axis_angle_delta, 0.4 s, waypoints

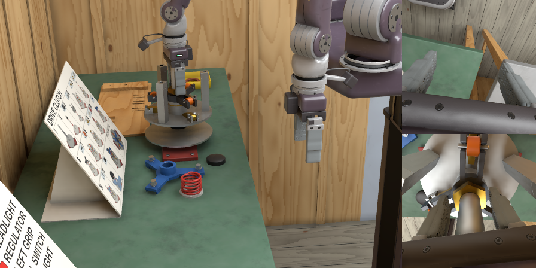R 466 -252 175, -1 0 -100, 20 -98 0, 59. L 230 329 250, 0 0 -100, 0 100 0, 94. Base. Camera 539 1545 856, -7 -90 -42, -100 9 -3

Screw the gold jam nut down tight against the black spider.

right position: 0.0 0.0 0.0; rotation: 0.01 -0.01 1.00 49.2
left position: 0.0 0.0 0.0; rotation: 0.52 0.85 -0.03 0.1
base: 0.0 0.0 0.0
